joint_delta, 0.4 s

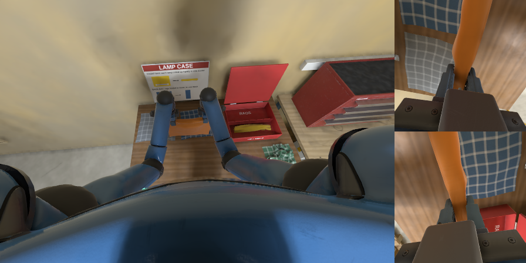R joints -15 18 98 -1 -113 -75, 527 -100 226, 5 0 -100, 100 0 5, 24. L joints -15 18 98 -1 -113 -75, 527 98 226, 5 0 -100, -100 0 -5, 24. Torso joints 833. Base. Head -6 63. Camera 93 -6 919, 45 -5 -89, -10 -99 0

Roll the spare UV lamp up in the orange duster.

R500490497507494503492 L498492495504493503492 B500500500
